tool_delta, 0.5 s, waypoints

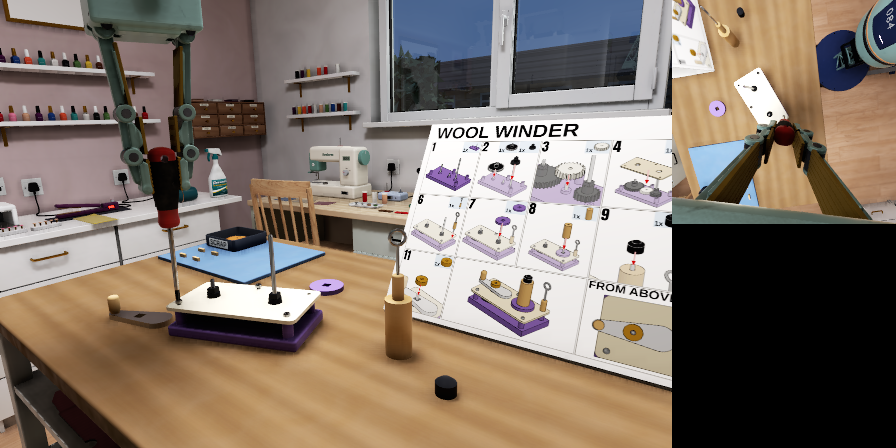R -221 48 548, 0 100 0, -84 0 -55, 31. Base. Camera 270, -1 22 98, 100 4 0

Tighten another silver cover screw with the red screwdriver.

R499498500500500407469 B500500500
